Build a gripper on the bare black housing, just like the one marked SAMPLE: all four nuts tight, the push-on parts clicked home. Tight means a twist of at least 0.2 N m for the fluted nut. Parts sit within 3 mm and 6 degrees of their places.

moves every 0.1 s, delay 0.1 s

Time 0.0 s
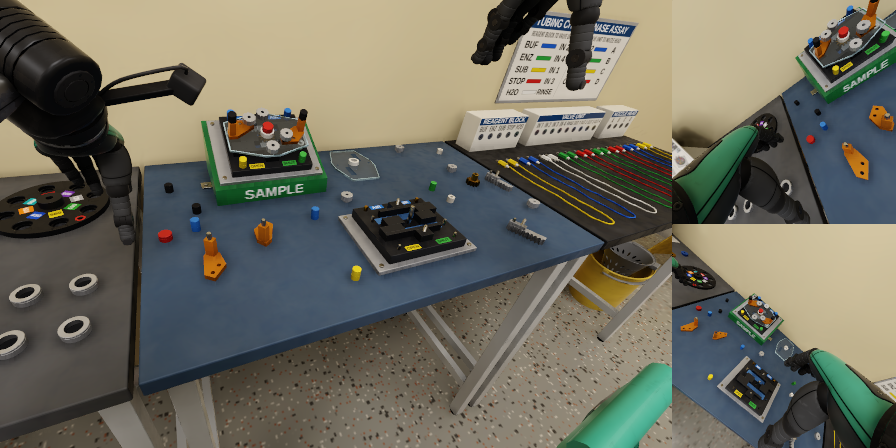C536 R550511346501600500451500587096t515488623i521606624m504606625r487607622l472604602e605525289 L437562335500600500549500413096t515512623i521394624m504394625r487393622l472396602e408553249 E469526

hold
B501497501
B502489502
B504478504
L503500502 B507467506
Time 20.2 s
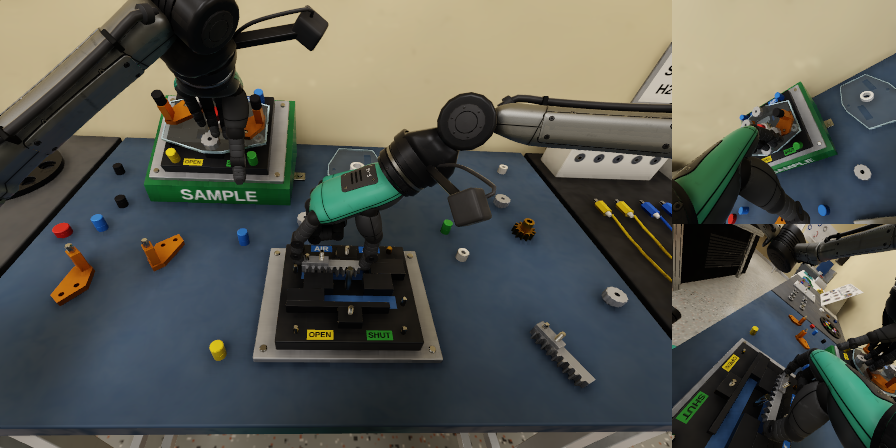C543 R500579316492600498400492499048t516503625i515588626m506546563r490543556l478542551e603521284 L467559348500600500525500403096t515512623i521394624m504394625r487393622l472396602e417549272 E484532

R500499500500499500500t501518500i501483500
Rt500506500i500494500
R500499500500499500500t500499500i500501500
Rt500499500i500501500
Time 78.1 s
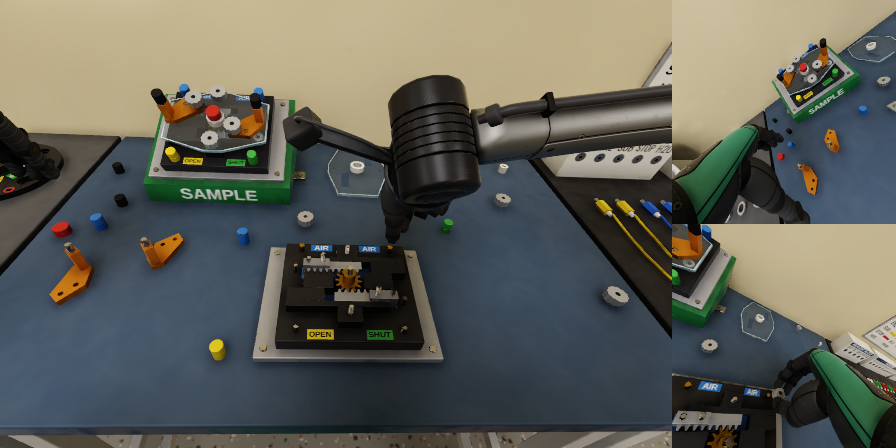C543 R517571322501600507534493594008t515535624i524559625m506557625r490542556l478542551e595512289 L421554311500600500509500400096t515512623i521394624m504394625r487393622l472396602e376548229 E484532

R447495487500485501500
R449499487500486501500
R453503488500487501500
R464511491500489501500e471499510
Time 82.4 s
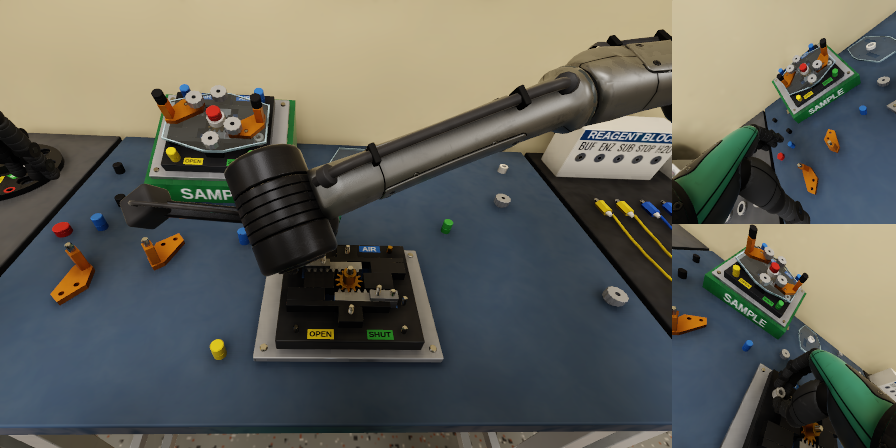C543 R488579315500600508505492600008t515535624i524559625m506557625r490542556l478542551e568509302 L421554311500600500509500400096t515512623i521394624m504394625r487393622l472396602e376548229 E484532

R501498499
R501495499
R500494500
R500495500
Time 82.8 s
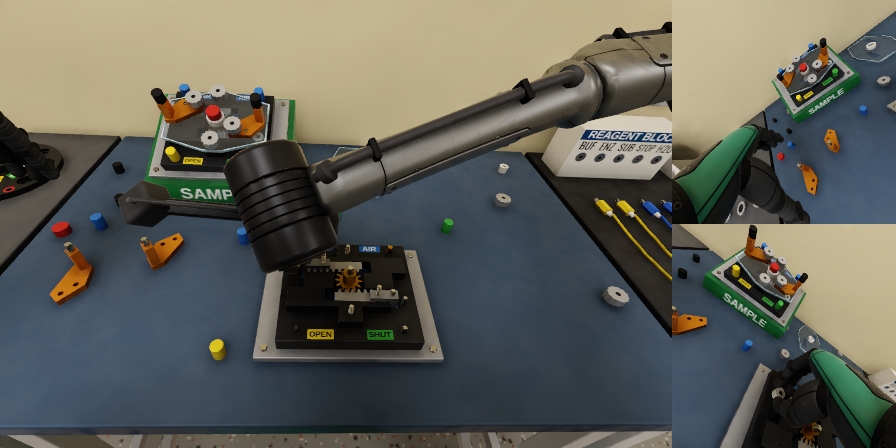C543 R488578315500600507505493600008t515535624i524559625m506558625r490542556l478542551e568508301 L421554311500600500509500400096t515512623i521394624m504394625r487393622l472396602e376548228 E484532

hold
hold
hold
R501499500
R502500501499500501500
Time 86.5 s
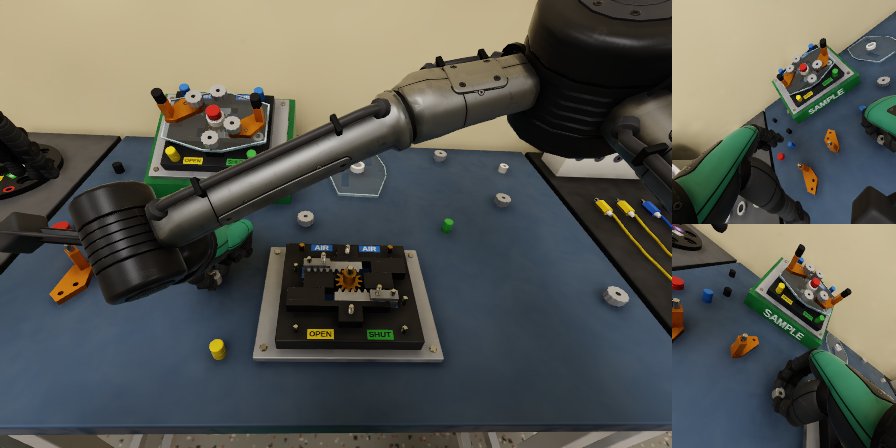C543 R462587314498600507505494600008t515535624i525559625m505557625r490543556l478542551e541513304 L421553311500600500509500400096t515512623i521394624m504394625r487393622l472396602e376548229 E484532

R499503499i498492497m501496498
R499506499
R499506499
R500503500
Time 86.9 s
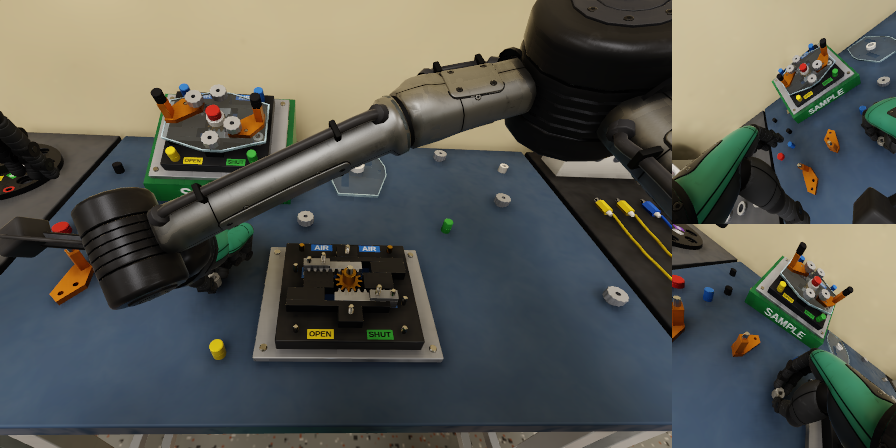C543 R461588314498600506505494600008t515535624i525558625m506557625r490543556l478542551e541514304 L421553311500600500509500400096t515512623i521394624m504394625r487393622l472396602e376548229 E484532

hold
hold
hold
R500500500500499499500t501506498i499496499m500498499
Rt500501500i500499500m500499500
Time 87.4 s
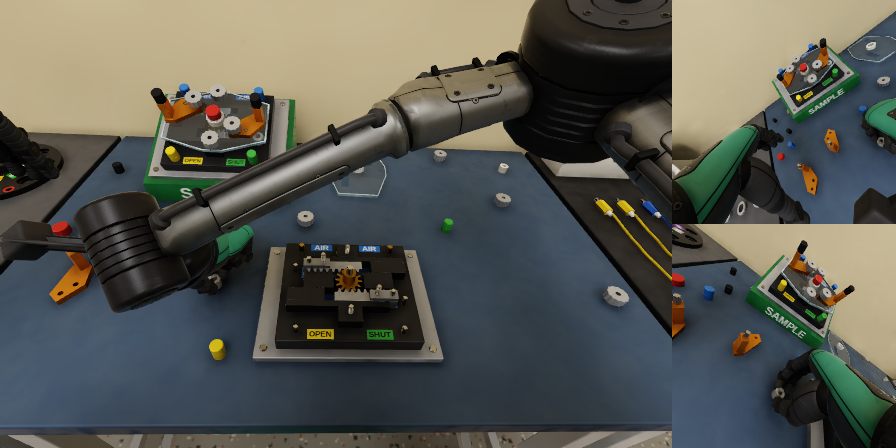C543 R461589314498600507505494600008t515535624i525558625m507557625r490543556l478542551e541515304 L421553311500600500509500400096t515512623i521394624m504394625r487393622l472396602e376548229 E484532

R500499500501499500500t500499500i500501500m500501500
Rt500499500i500502500m500502500
Rt500498500i500502500m500502500
Rt500498500i500503500m500503500
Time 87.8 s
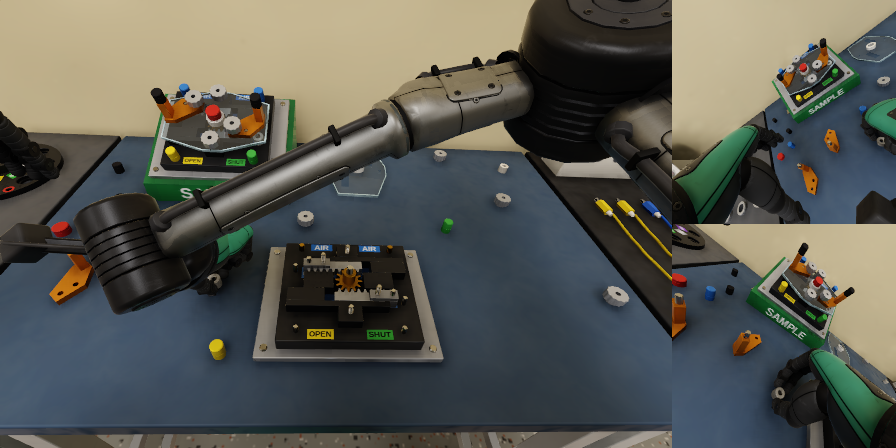C543 R461589314498600507504493600012t515532624i525561625m507559625r490543556l478542551e541514304 L421553311500600500509500400096t515512623i521394624m504394625r487393622l472396602e376548229 E484532

Rt500492500i500508500m500510500r500499502l501498502
Ri499508500r500498506l500499503
R500498500r500499505l501498506
R500495500r500499503l500499504
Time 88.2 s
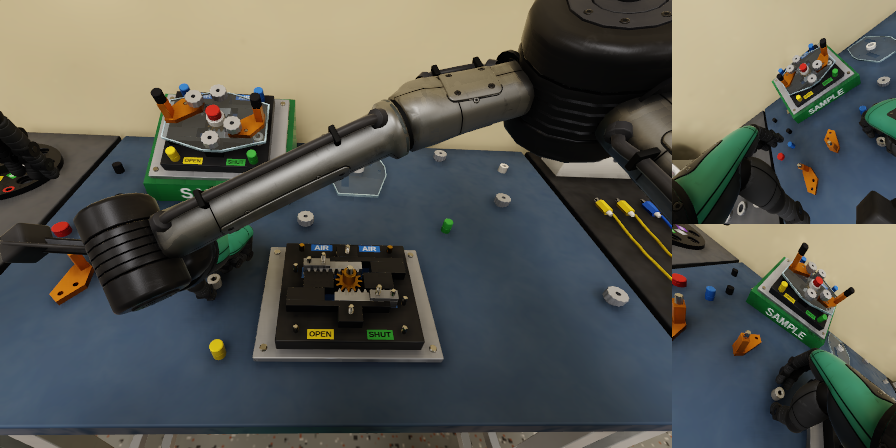C543 R461589314498600507504493600028t515525624i524568625m507568625r490541560l478541553e541514304 L421553311500600500509500400096t515512623i521394624m504394625r487393622l472396602e376548229 E484532

R500492500r500500502
R500491500r500500502l500500502
R500493500r500500502
Rr500500502
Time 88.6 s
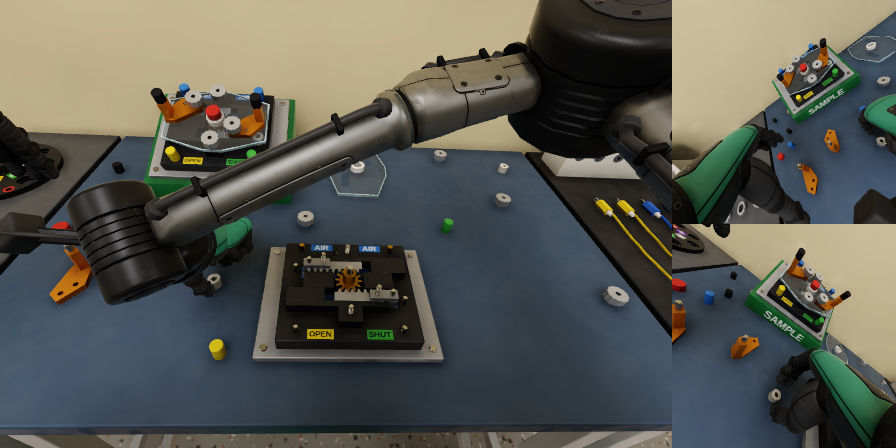C543 R461586314498600507504493600030t515524624i524569625m507569625r490541563l478540557e541513304 L421553311500600500509500400096t515512623i521394624m504394625r487393622l472396602e376548229 E484532

Rr500500502l500500501
hold
Rr500499501
R500500499499499500500r500499501l501500501
R498499499499498499500
R497499499l501499501
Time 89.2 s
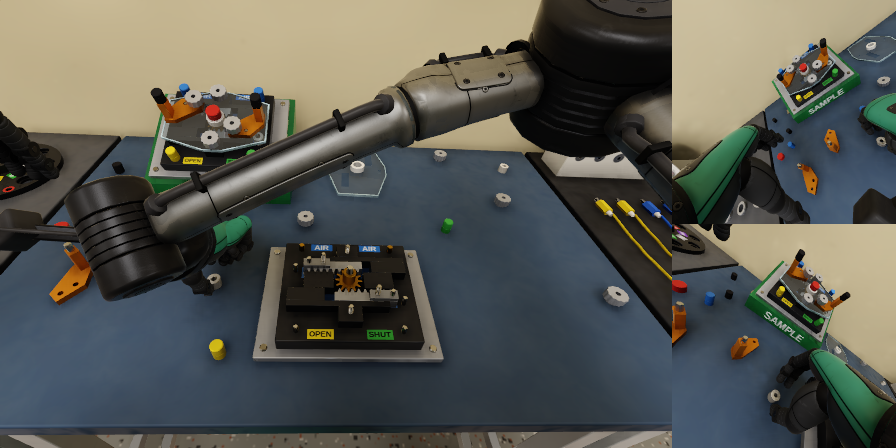C543 R461585314498600507503493600030t515524624i524569625m507569625r490540566l479540559e541513304 L421553311500600500509500400096t515512623i521394624m504394625r487393622l472396602e376548229 E484532

hold
hold
hold
R501505500t500503500i500497500m500497500e498498499
R501510500500500499500t500508500i500491500m500492500
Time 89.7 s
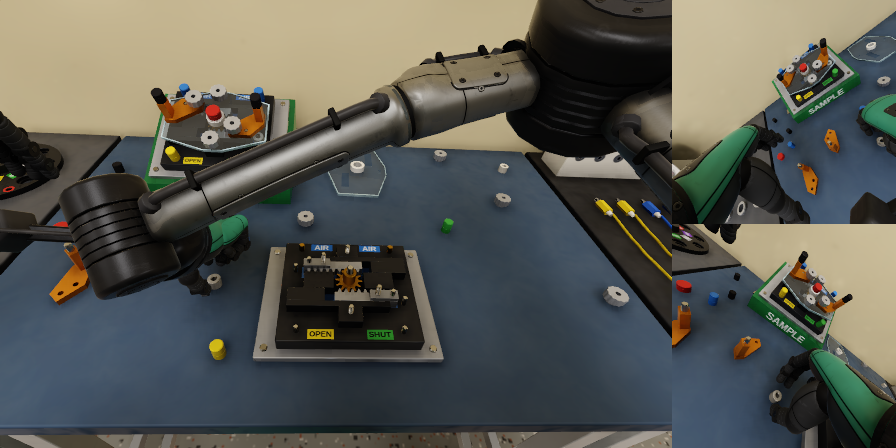C543 R460585313499600506502494600030t515524624i524569625m507569625r490540566l479539560e541513304 L421553311500600500509500400096t515512623i521394624m504394625r487393622l472396602e376548229 E484532

R501510500t500512500i500488500m500488500
R501506500t500502500i500499500m500499500
Rt501507499i499497499m499497499r500501499l500500499
R500500500t500502499i499497499m500497499r500501500
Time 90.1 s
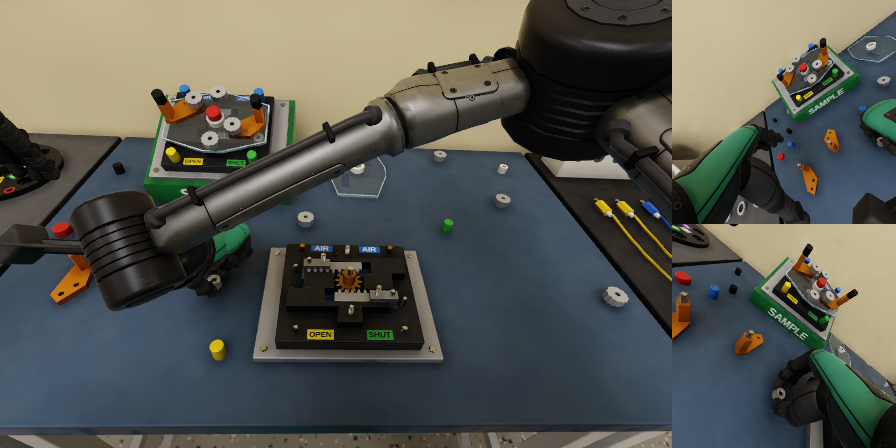C543 R461589314500600506502494600012t515533625i524560626m507561626r490540566l479539560e540514304 L421554311500600500509500400096t515512623i521394624m504394625r487393622l472396602e376548228 E484532

Rt501508498i499493499m500494499r500500499l500501499
Rt501509497m500494498r500500497l500500497
Rm499496498
Rr500500497l501500497
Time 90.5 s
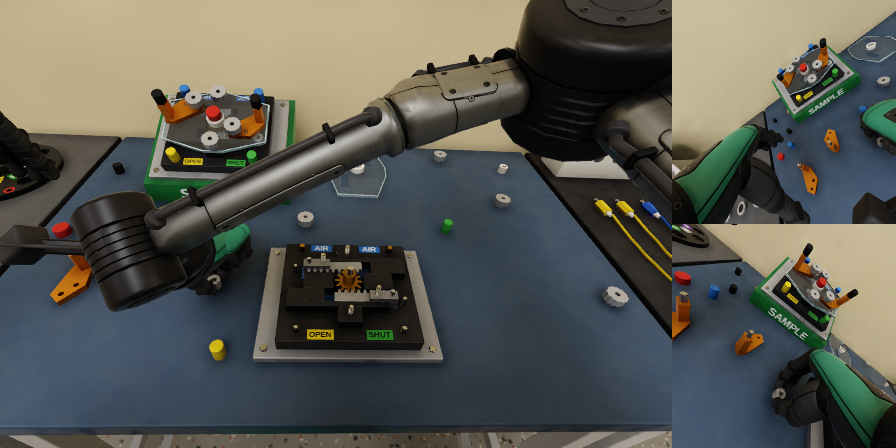C543 R461589314500600506502494600010t515534624i523559625m507559625r491540565l479539558e540514304 L421554311500600500509500400096t515512623i521394624m504394625r487393622l472396602e376548228 E484532

R500499500i499495498r500500497l501501498
R500493500m500496499l501501498
R502486500r499500497l500500498
R509475500
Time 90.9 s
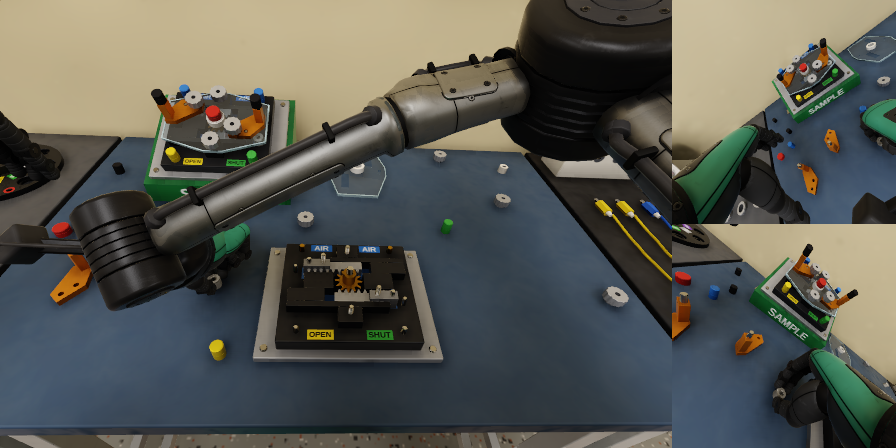C543 R461588314500600506502494600009t515535624i523559625m506559625r491540561l479540555e540514304 L421554311500600500509500400096t515512623i521394624m504394625r487393622l472396602e376548228 E484532

R519468500r500501497l500500498
R531467501e536482496
R541473502t500510497m500495498r500501498l500501498e546483495
R545481502t500512496i499494498r499501499
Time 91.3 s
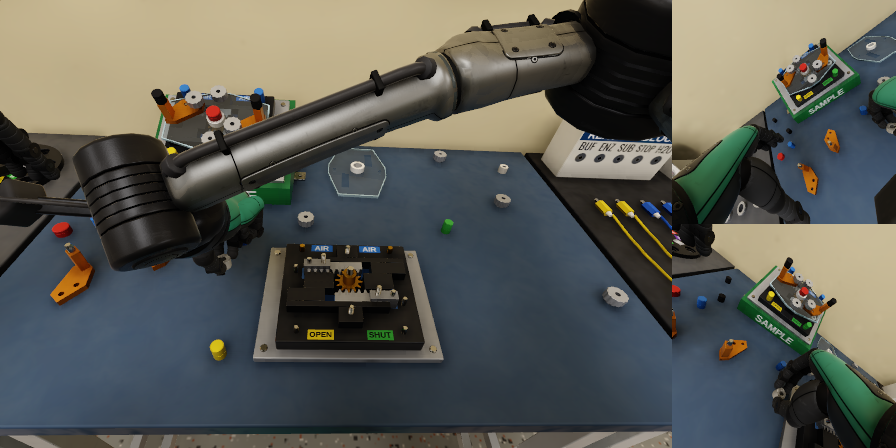C543 R468577314499600507502493600009t515534624i523559625m506559625r490541558l479540552e549508303 L421554311500600500509500400096t515512623i521394624m504394625r487393622l472396602e376548228 E484532

R544490502t501513496i499493498m500494497r499501499l500501499
R535502502l500501499
R523511502r500501499
R511514501r500501499
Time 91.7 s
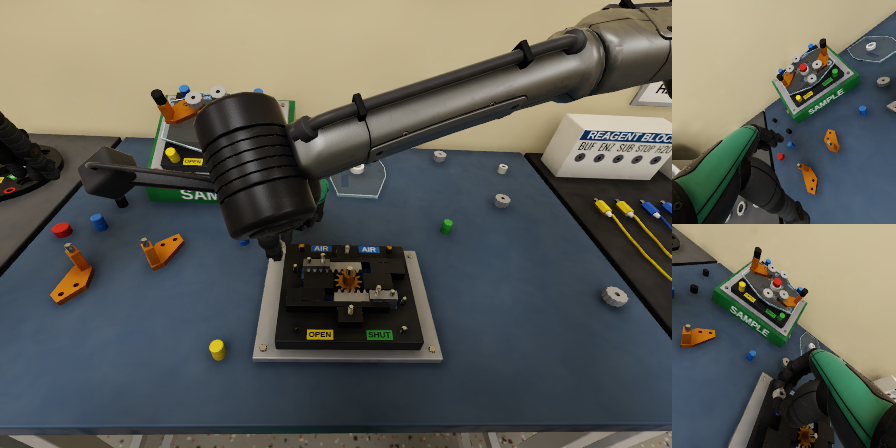C543 R484572315499600507502493600008t515535624i524558625m506559625r490542556l478541551e567506301 L421554311500600500509500400096t515512623i521394624m504394625r487393622l472396602e375548228 E484532

R504511500t501508498i499496499m500496499
R500506499
hold
R500500500m500496498
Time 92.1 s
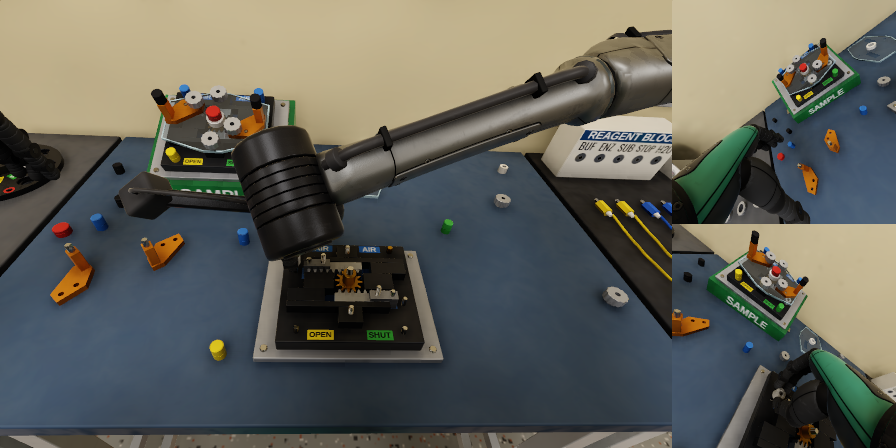C543 R488577315499600506502494600009t515534624i524558626m506559625r490543556l478542551e570509301 L421554311500600500509500400096t515512623i521394624m504394625r487393622l472396602e376548228 E484532

hold
hold
R501501500
R503501500501500499500
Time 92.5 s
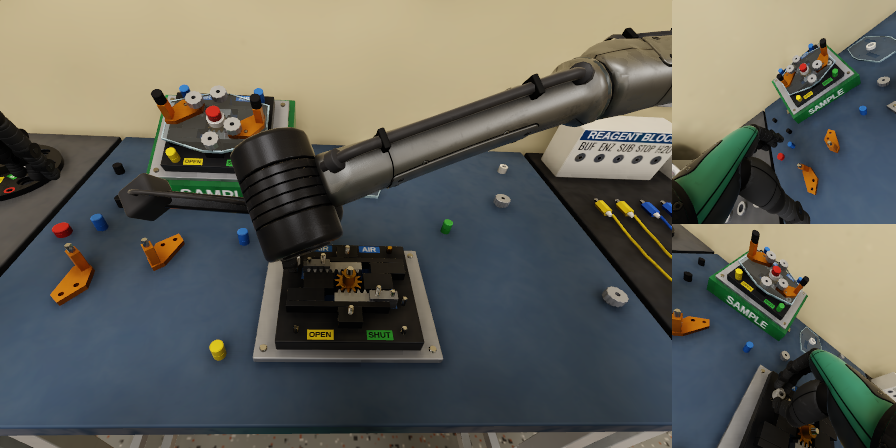C543 R487577315500600506502494600009t515534624i524558626m506559625r490543556l478542551e570509301 L421554311500600500509500400096t515512623i521394624m504394625r487393622l472396602e376548228 E484532

R503502500
R501503500501500500500
R500507500e497499500
R500509500e497501501
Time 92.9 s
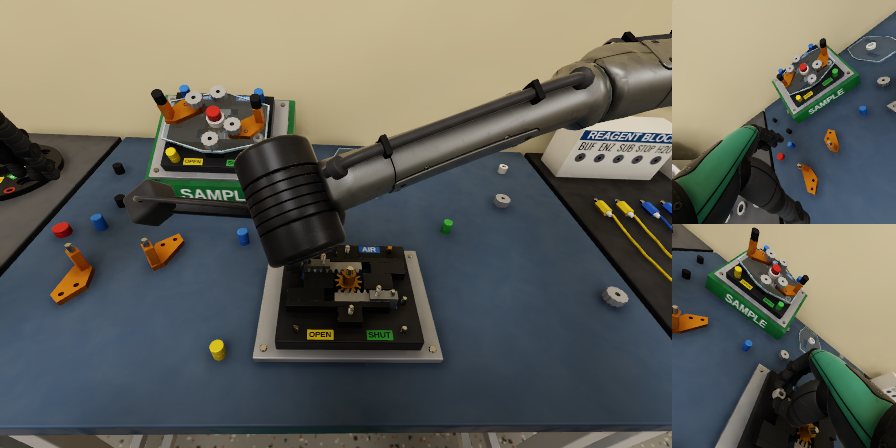C543 R488578315500600507502493600009t515534624i524558626m506559625r490543556l478542551e570509301 L421554311500600500509500400096t515512623i521394624m504394625r487393622l472396602e376548229 E484532

R500506500
hold
hold
hold
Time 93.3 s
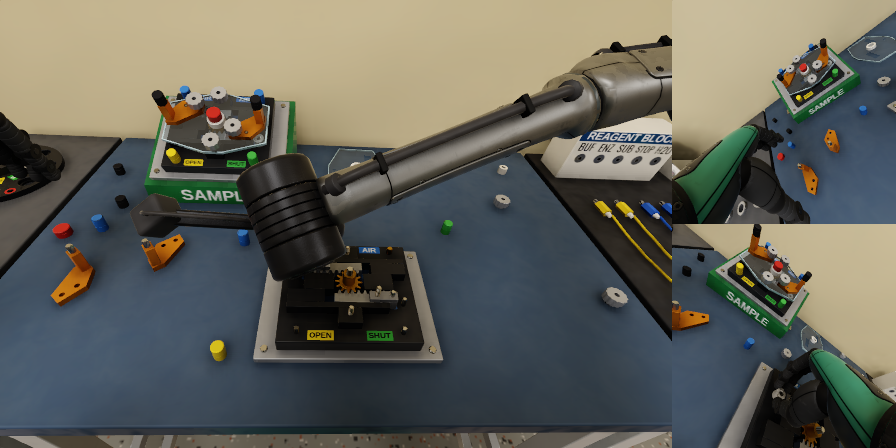C543 R488580315500600508502492600009t515534624i524558626m507559625r490543556l478542551e569510301 L421554311500600500509500400096t515512623i521394624m504394625r487393622l472396602e376548229 E484532

R500503500
R500506500
hold
hold
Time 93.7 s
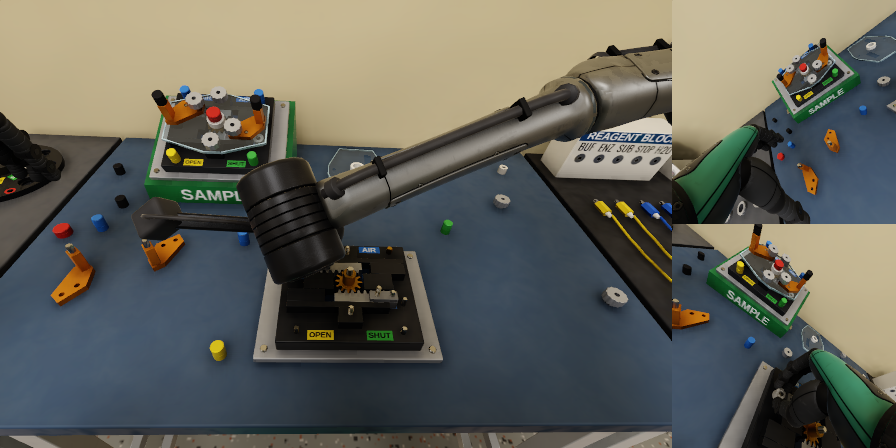C543 R488582315500600508502492600009t515534624i524558626m507559625r490543556l478542551e569510302 L421554311500600500509500400096t515512623i521394624m504394625r487393622l472396602e376548228 E484532

Rt502511497i499495498m499495498
Rt502512496i499494498m499494498
Rt501510497i499495498m500495498
Rt500503499i500499499m500499499
R501500500500499500500t500499500i500501500m501501500
Rt500498500i500502500m500502500
R500500500t500498500i500502500m500502500
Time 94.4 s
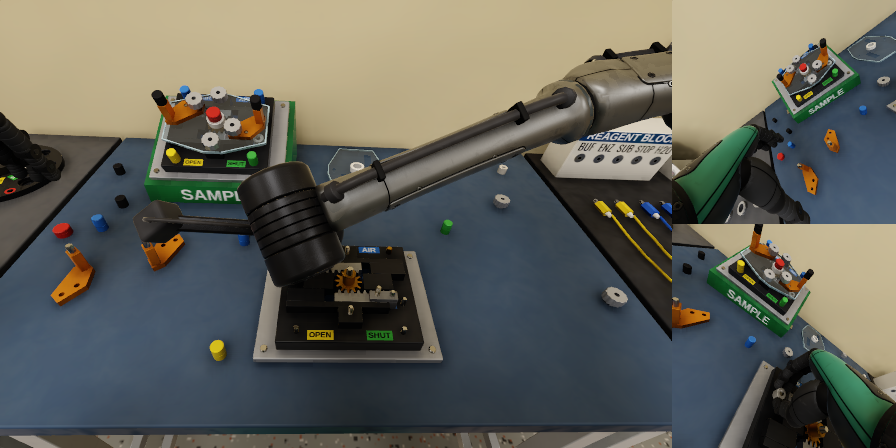C543 R488582315500600508502492600011t515533624i524559625m506560625r490543556l478542551e569510302 L421554311500600500509500400096t515512623i521394624m504394625r487393622l472396602e376548228 E484532

Rt500498500i500503500m500503500
Rt500498500
R500498500t500497500i500503500m500503500
R500491500t500491500i500508500m500507500r500498503l500499501
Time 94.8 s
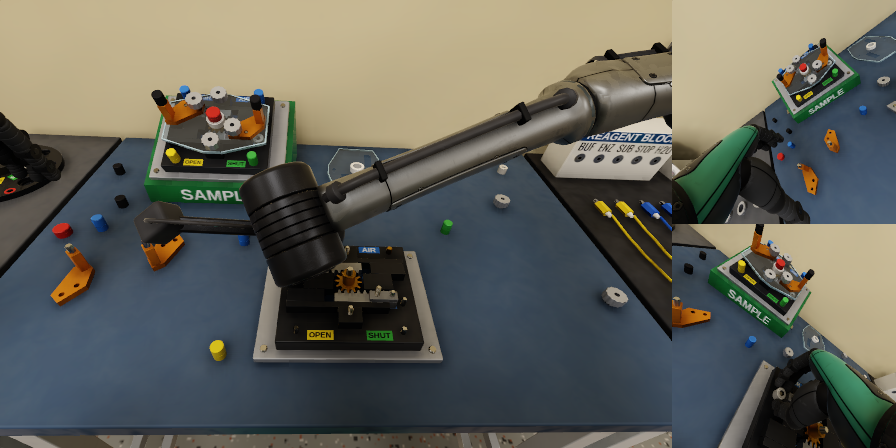C543 R488582315500600508501492600016t515531624i524562625m506563625r490543556l478542551e569510302 L421554311500600500509500400096t515512623i521394624m504394625r487393622l472396602e376548228 E484532

R502482501t500493500i500507500r500498506l501498505
R512472508500499500500t500496500r500499505l500499504
R523466516r500500503l501499506e535489484
R534468525500498500500r500500502
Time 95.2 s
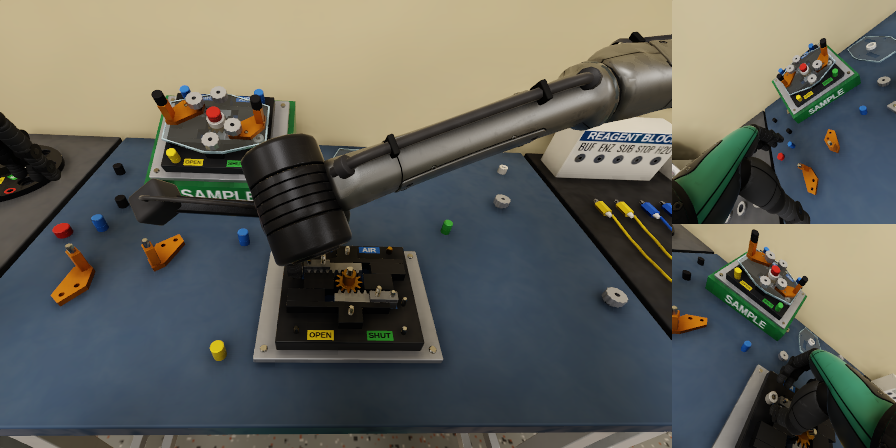C543 R490576316500600508501492600030t515524624i524569625m507569625r490541561l478540554e573509300 L421554311500600500509500400096t515512623i521394624m504394625r487393622l472396602e376548228 E484532

R541476530500498500500r500500502l501499504
R545483534500497500500r500500502l500500502
R547487535500497500500r500500502e544514473
R547491535500498500500r500500502
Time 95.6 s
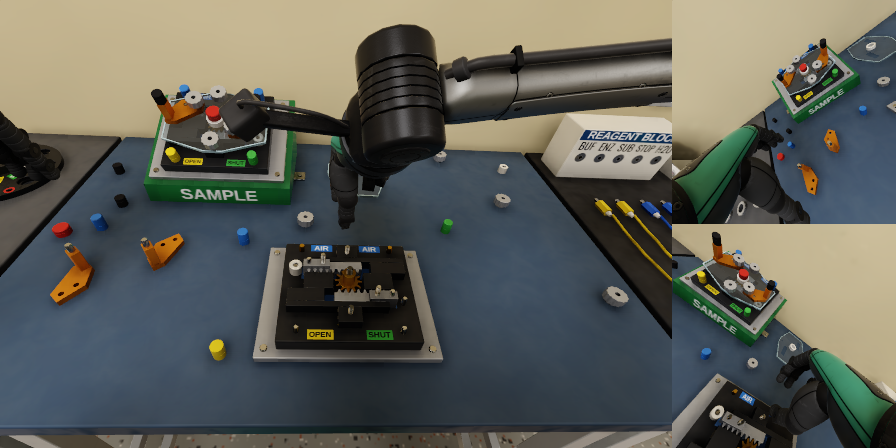C543 R505565328499600507498493600031t515524624i524570625m507570625r490541563l479539559e592510290 L421554311500600500509500400096t515512623i521394624m504394625r487393622l472396602e376548228 E484532

R547493535500498500500r500500502
R547496535500498500500
R547497535500498500500
R547499535500497500500
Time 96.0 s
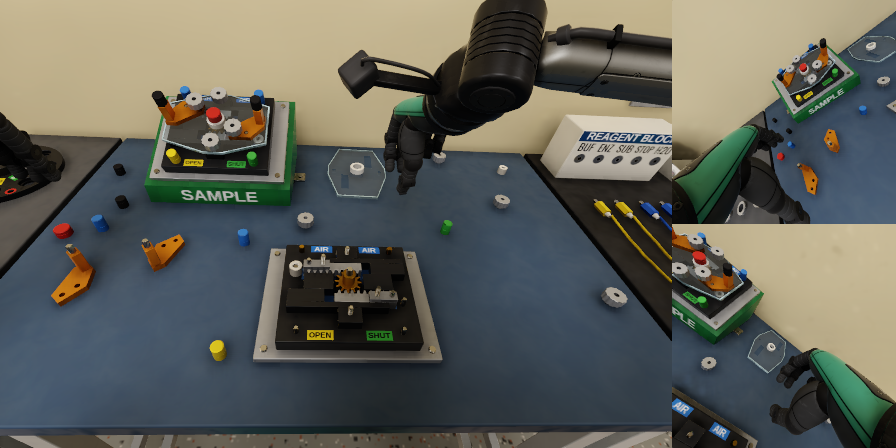C543 R524562343499600507494493600031t515524624i524570625m506570625r490541566l478539559e606517280 L421554311500600500509500400096t515512623i521394624m504394625r487393622l472396602e376548228 E484532

R547501535
R547502535501498500500
R547503535501498500500
R547505535500497500500e505504493
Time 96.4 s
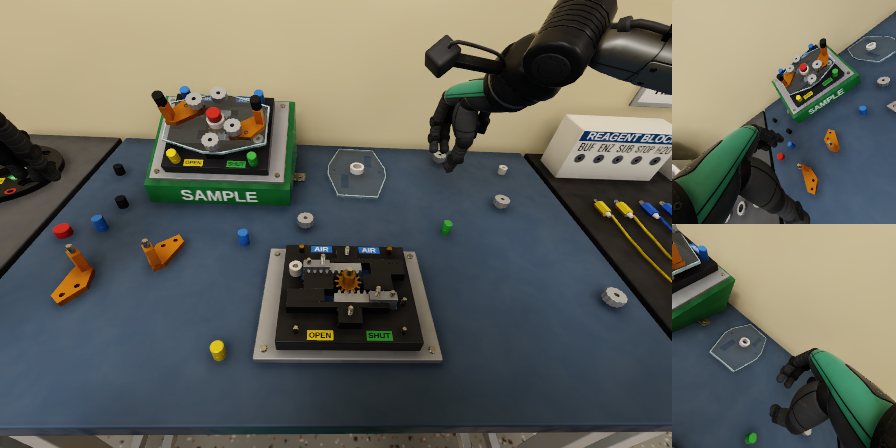C543 R544562357499600507491493599031t515524624i524570625m506570625r490541566l478539559e612523273 L421554311500600500509500400096t515512623i521394624m504394625r487393622l472396602e376548228 E484532

R547507535500497500500e502501497 Le501502502
R547509535
R546512535501498500500
R545513535501497500500
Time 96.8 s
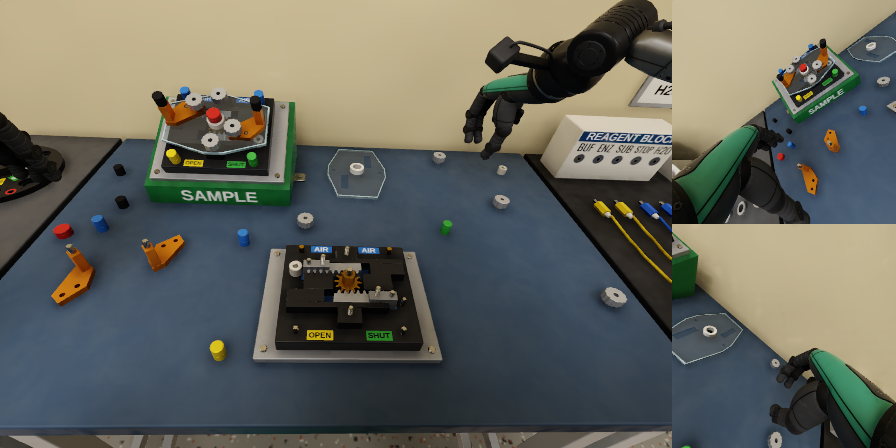C543 R563565371498600506487494599031t515524624i524570625m506570625r490541566l478539559e613524272 L421554311500600500509500400096t515512623i521394624m504394625r487393622l472396602e376548229 E484532

R544516533
R542521531501498500500
R537526528
R528530522500499500500e488503516
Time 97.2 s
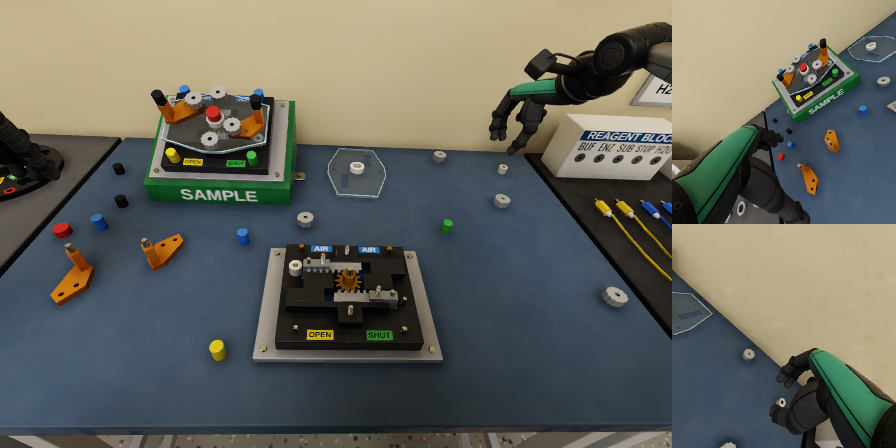C543 R581571385498600506484493598031t515524624i524570625m506570625r490541566l478539559e610525276 L421554311500600500509500400096t515512623i521394624m504394625r487393622l472396602e376548229 E484532

R517530514500499500500
R508523507
R503517501
R500508499
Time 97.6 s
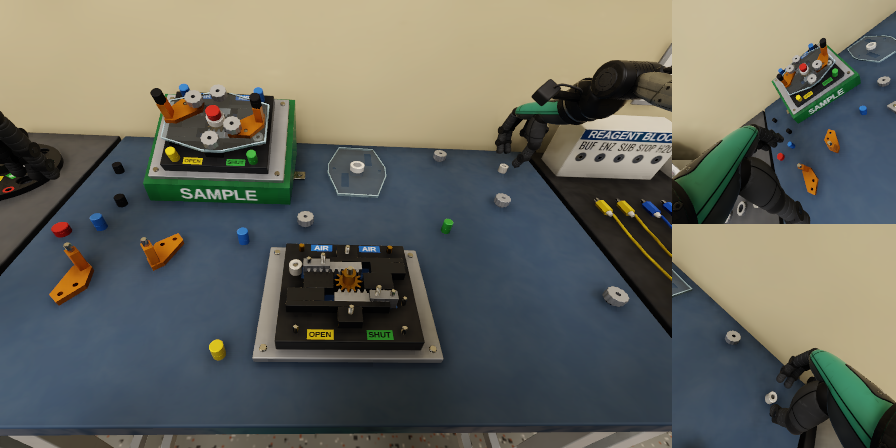C543 R590583391497600506482494598031t515524624i524570625m506570625r490541566l478539559e606527281 L421554311500600500509500400096t515512623i521394624m504394625r487393622l472396602e376548229 E484532

hold
hold
hold
R499506500t500505500i500495500m500495500
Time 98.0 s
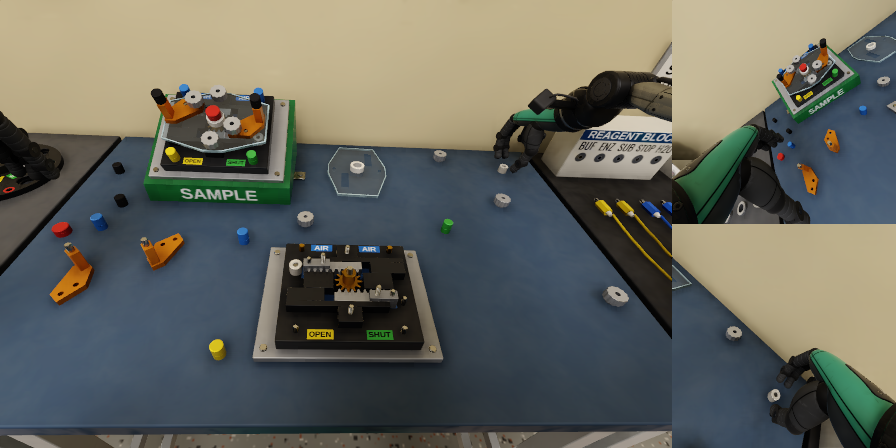C543 R590585391497600506482493598031t515524624i524570625m506570625r490541566l478539559e606527281 L421554311500600500509500400096t515512623i521394624m504394625r487393622l472396602e376548229 E484532

R499511500t500511500i500489500m500489500
R499511500t500511500i500488500m500488500
R499505501t500501500i500499500m500499500
Rt501505499i499498499m500498499r500500499l500500499
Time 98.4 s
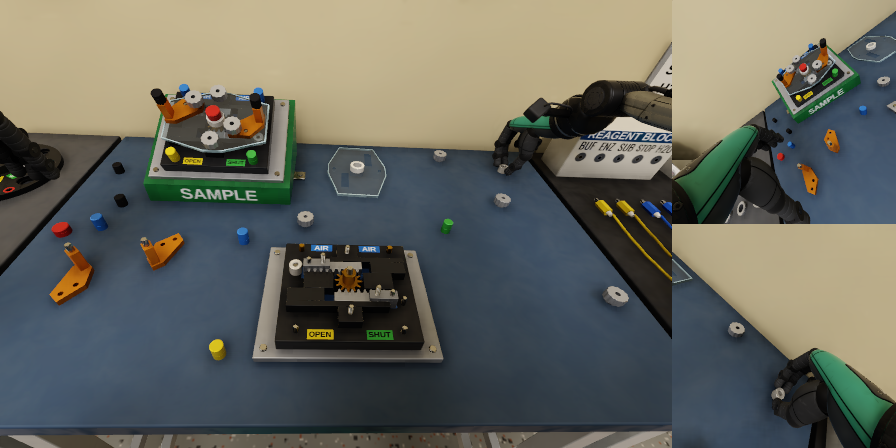C543 R590588392497600506482493598011t515533624i524560626m507559625r490541566l478539559e606528282 L421554311500600500509500400096t515512623i521394624m504394625r487393622l472396602e376548229 E484532

Rt501511496i499496498m499496498r500500497l501500497
Rt502514496i499492498m499493497
Rt501512496r500500497l501501497
Rr500500497l501500498
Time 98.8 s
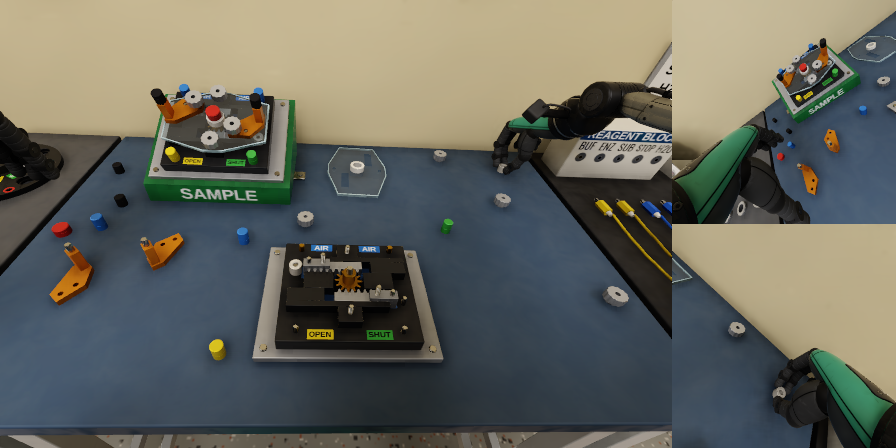C543 R589589392497600506482493598009t515535623i524560625m506559624r490541563l479539557e606528282 L421554311500600500509500400096t515512623i521394624m504394625r487393622l472396602e376548229 E484532

Rl500500498
R500499499r500500497l500500498
R499492498500499499500l500500498
R497484495500495500500
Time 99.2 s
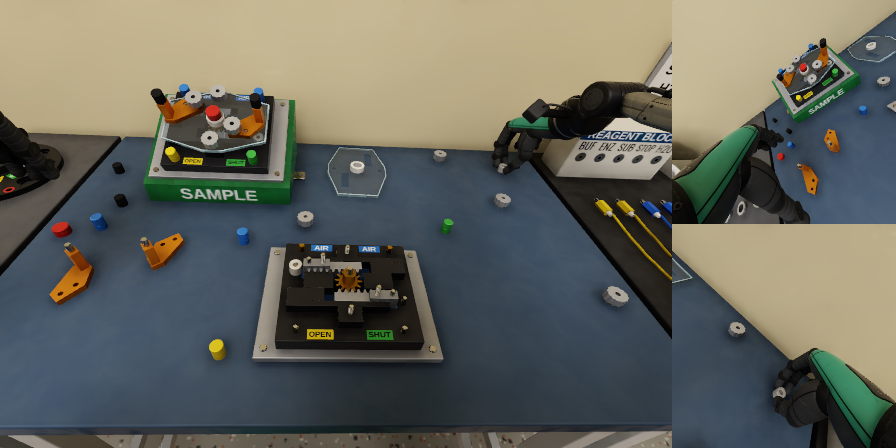C543 R589589391497600506482493598008t515535623i524559625m506559624r490540560l479540554e606528282 L421554311500600500509500400096t515512623i521394624m504394625r487393622l472396602e376548229 E484532

R488477484500484500500r500501497l500501498
R479475471500473500500
R471476461500464500500
R467480456500459501500
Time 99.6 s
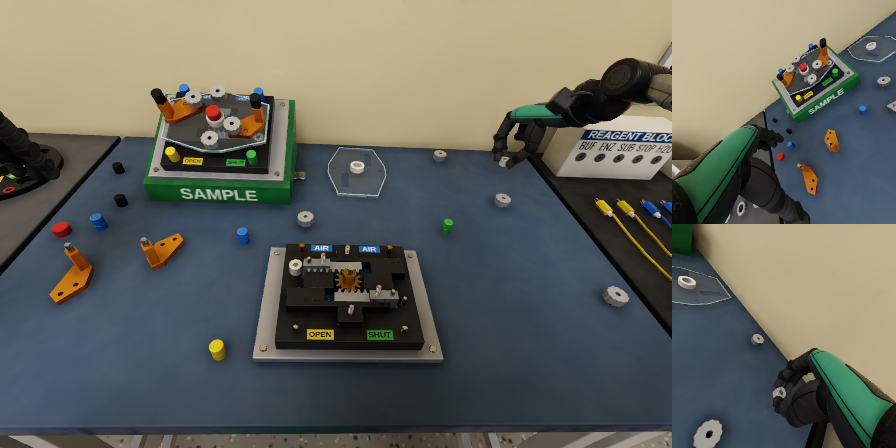C543 R583580384497600506457493590008t515535623i524559625m506559624r490541557l478541552e609528278 L421554311500600500509500400096t515512623i521394624m504394625r487393622l472396602e376548229 E484532

R465484454499456501500i498493498r499501499l500501499e507499490
R465486454499456501500e503497496
R465487454499455501500
R465489453499455500500
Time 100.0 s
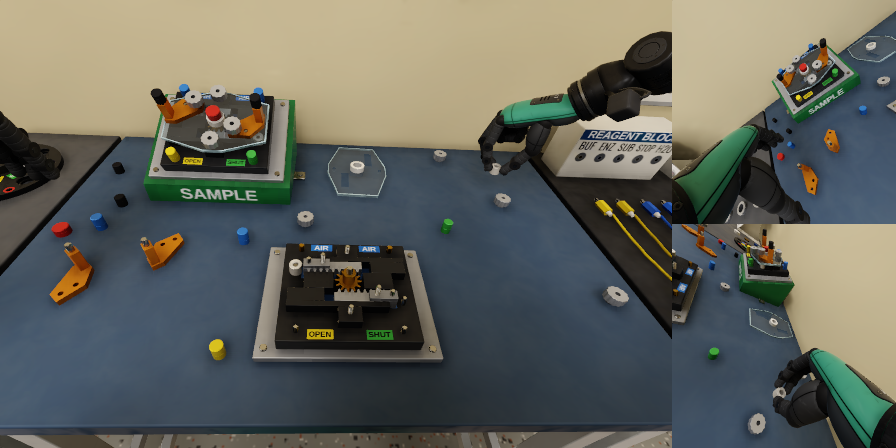C543 R569573365494600503414493550008t515535623i523559625m506559624r490542556l478542551e613528273 L421554311500600500509500400096t515512623i521394624m504394625r487393622l472396602e376548229 E484532

R464490453499455500500
R464491453498455500500
R463493453498455500500
R463494453498455500500e489493514
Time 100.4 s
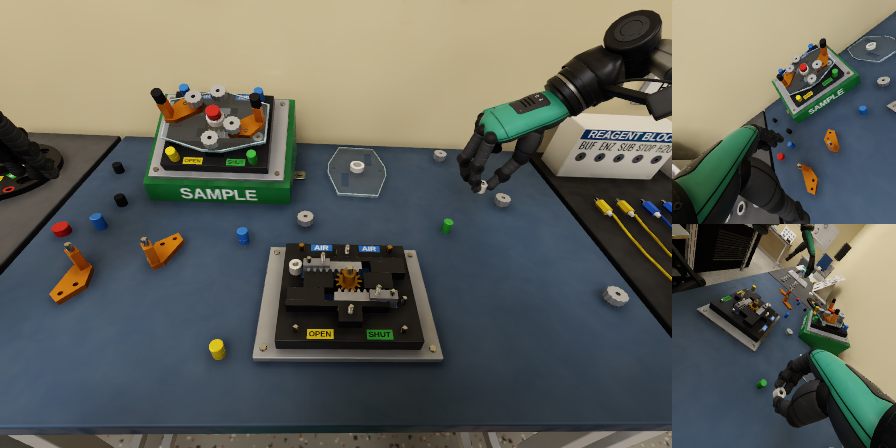C543 R555569346494600498401494490008t515535623i523559625m506559624r490542556l478542551e611527275 L421553311500600500509500400096t515512623i521394624m504394625r487393622l472396602e376548229 E484532

R463495453499455500500e486492517
R464495453499455500500e485493517
R463498452498455500500t500510497i499492497m500495499r500501500e481495521
R463500453498455500500e478496523
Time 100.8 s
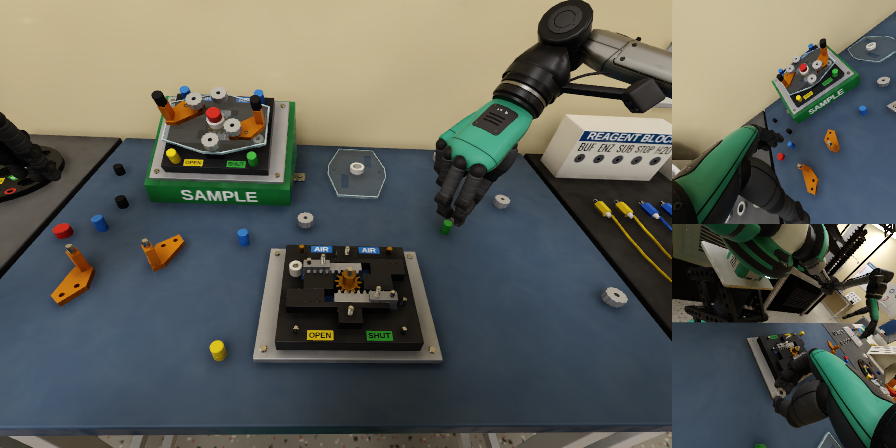C543 R540568327497600495426494434008t515535623i523559625m506559624r490542556l478542551e607525281 L421554311500600500509500400096t515512623i521394624m504394625r487393622l472396602e376548229 E484532

R464504454499456500500e476496523
R466507456499458500500e474494522
R473512464499466500500e476497519
R481518474499477500500
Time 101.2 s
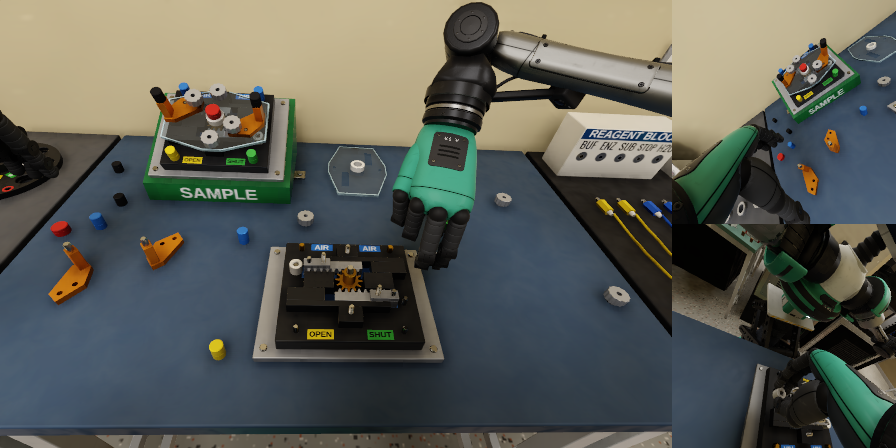C543 R527569309501600493476494403008t514535624i524558625m506559625r490543556l478542551e598523289 L421553311500600500508500400096t515512623i521394624m504394625r487393622l472396602e376548229 E484532

R490520487499488500500
R497515496
R500508500
hold
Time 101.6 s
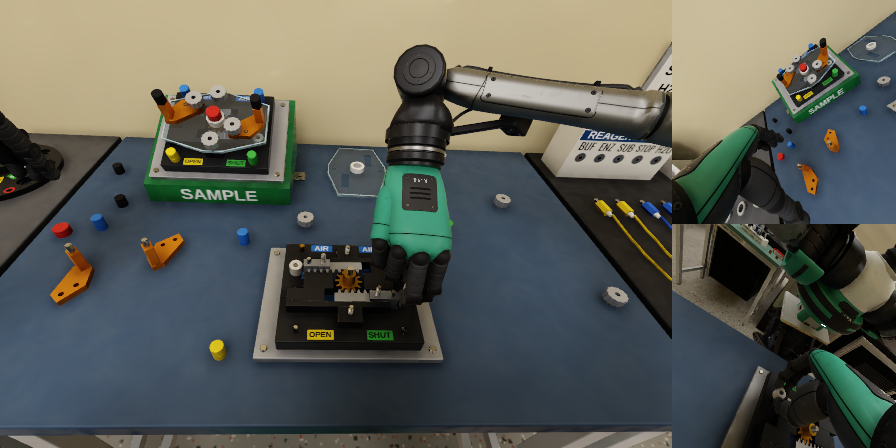C543 R523576304502600493492493401008t514535624i524558625m506559625r490543556l478542551e593524293 L421554311500600500509500400096t515512623i521394624m504394625r487393622l472396602e376548228 E484532

R500500499
hold
hold
R498501500499500500500
